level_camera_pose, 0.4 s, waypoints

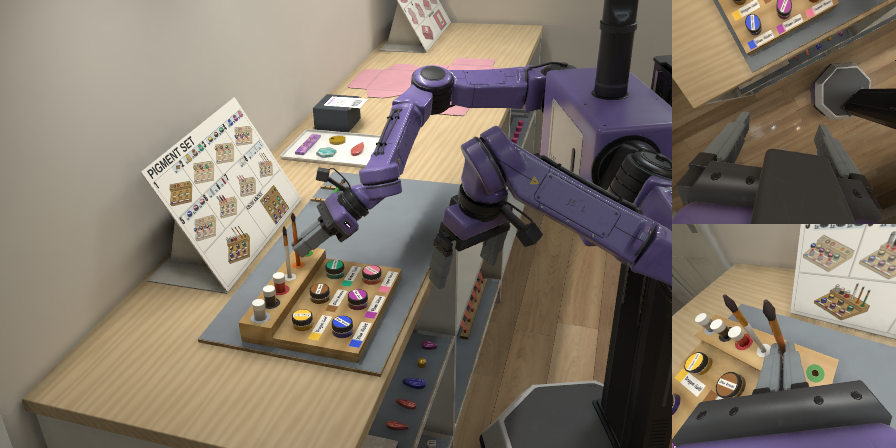R -121 791 1312, -80 57 -19, -23 0 97, 7. L 159 653 999, -14 97 22, 84 0 54, 94. Base. Camera 885, -3 49 87, 100 6 0
R470698578420557481477500597007 L540663500486597522584500554094 B500500500

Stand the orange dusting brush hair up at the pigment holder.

R470699578419556481477500597021 L540663500487597522584499554094
